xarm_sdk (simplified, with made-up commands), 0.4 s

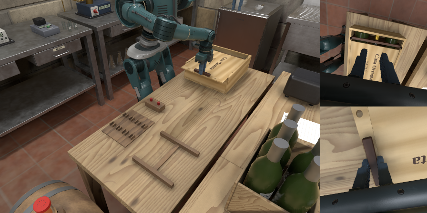R 393 -35 920, -1 0 -100, -2 100 0, 16. L 359 358 1167, -1 0 -100, 100 -1 -1, 26. Base. Camera 891 -1002 1537, -49 60 -63, 77 64 0
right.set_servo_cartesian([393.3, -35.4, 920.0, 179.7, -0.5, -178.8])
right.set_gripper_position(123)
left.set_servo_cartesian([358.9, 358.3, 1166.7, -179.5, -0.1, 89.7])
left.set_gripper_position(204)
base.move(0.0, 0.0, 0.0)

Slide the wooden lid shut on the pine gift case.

right.set_servo_cartesian([391.8, 6.4, 922.2, 178.6, -0.4, -178.7])
right.set_gripper_position(0)
left.set_servo_cartesian([358.5, 359.3, 1166.5, -179.5, 0.0, 89.5])
base.move(0.0, 0.1, 0.0)
